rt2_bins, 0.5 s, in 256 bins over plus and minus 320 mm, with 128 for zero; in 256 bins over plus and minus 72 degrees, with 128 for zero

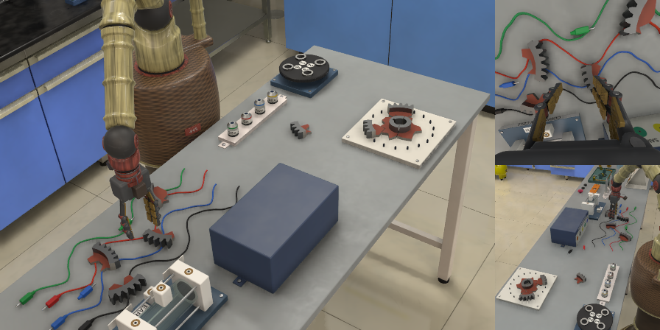R 592 -376 91, 0 1 -100, -18 98 1, 66. Base. Camera 1888 -788 1304, -68 40 -62, 55 83 -7

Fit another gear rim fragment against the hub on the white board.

0 129 92 125 128 128 126 127 128 128 128
